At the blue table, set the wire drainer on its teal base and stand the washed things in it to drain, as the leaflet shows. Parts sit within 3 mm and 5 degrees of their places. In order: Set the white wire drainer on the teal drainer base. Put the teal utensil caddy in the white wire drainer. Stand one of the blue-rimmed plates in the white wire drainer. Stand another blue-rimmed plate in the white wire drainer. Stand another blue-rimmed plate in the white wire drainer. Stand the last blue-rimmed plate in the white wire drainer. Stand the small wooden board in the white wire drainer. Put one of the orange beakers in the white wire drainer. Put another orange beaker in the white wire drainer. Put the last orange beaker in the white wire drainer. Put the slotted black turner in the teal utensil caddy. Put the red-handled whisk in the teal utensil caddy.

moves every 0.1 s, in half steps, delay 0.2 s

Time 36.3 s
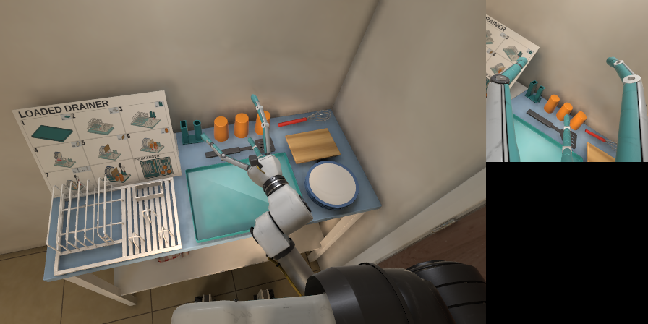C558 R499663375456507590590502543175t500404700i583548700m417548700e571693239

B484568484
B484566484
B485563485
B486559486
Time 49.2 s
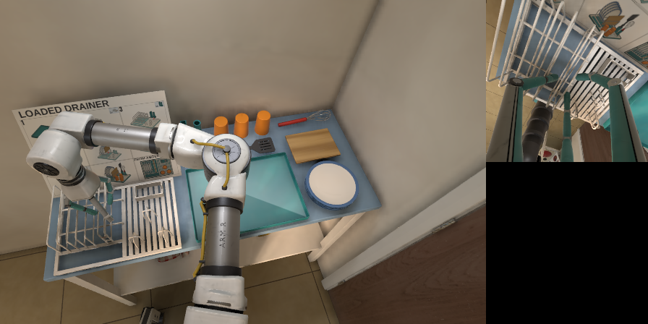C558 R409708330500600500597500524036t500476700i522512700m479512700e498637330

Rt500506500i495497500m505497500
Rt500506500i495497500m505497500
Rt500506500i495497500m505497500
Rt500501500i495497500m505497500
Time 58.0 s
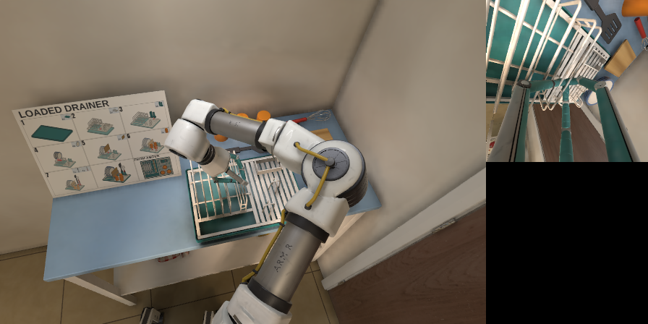C558 R511707359551585513582447520000t500491697i504498698m497498699e545611309

hold
R496492497
R496486497
R495484496
hold
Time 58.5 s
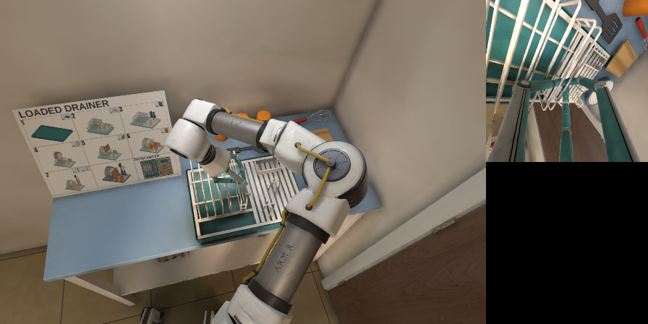C558 R511707359551585512583448520000t500491697i504498698m497498699e545611309

R496494497
R497500499
R497504499
R496504497
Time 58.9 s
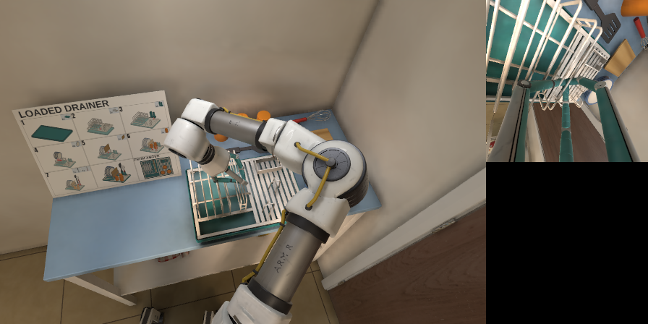C558 R510706359552585513582447520000t500491697i504498698m497498699e545611309

hold
hold
hold
R499498498497498511500
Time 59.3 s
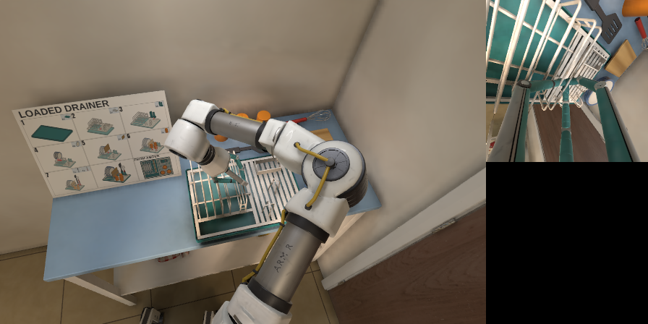C558 R510707359551585512583447520000t500491697i504498698m497499699e545612309

R502502499493498529500t500526488i462482476m538481476
R504502500491498539500t500519492i472487484m528487484
R504500500490500541500t500506499i491498495m509498495
R502498499490500541500t500494503i508508501m491508501
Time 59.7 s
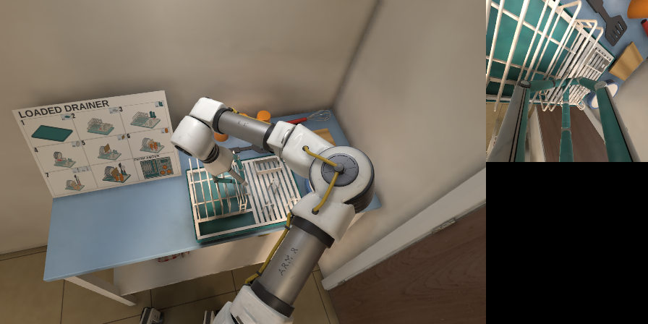C558 R510708359540591510588459522000t500492696i504498698m497499699e552614305

R500498500490500541500t500496503i507507501m493507501
R502498499490500541500t500490502i510508501m489508501e554534457
R502496499491500539500t500497501i504503501m496503501
R500492500493500533500t500494500i506504500m494504500
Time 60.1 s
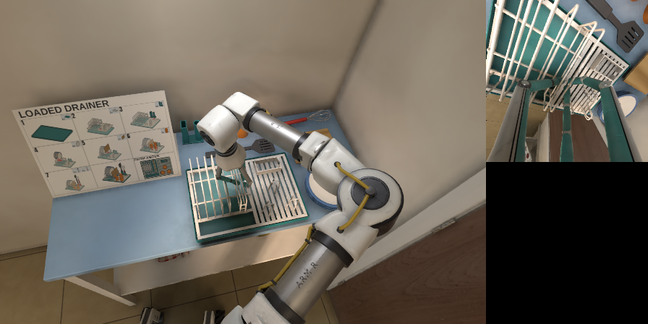C558 R509709358517598504595482524014t500486700i511506699m489506699e562620298

R500490500495500525500t500498500i503502500m498501500
R499488498497500515500t500493500i507504500m493504500
R496486497t500491500i508505500m492505500
Rt500493500m493504500
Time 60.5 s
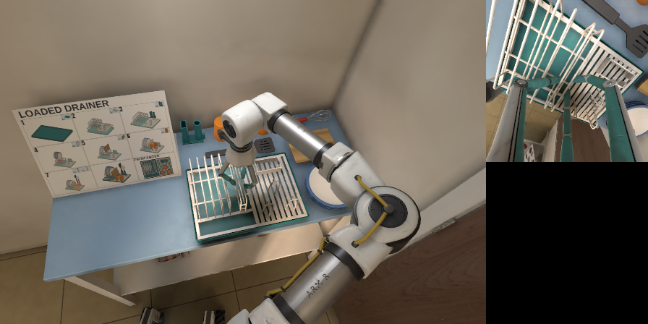C558 R508708358501600500597499524027t500480700i517510699m483510700e567623293

hold
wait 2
R496498497
R494498497t500504500i498499500m503498500
Rt500506500i496497500m505497500
